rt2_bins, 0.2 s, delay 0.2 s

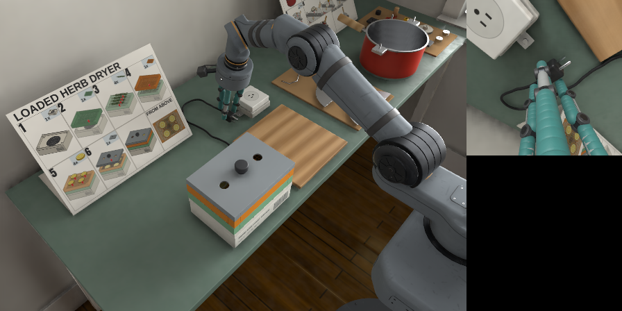R 770 -52 57, 20 0 -98, -98 0 -20, 33. Base. Camera 104 610 888, 46 -48 -74, -72 -69 0

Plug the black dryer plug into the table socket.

0 123 102 132 129 129 132 194 128 128 128
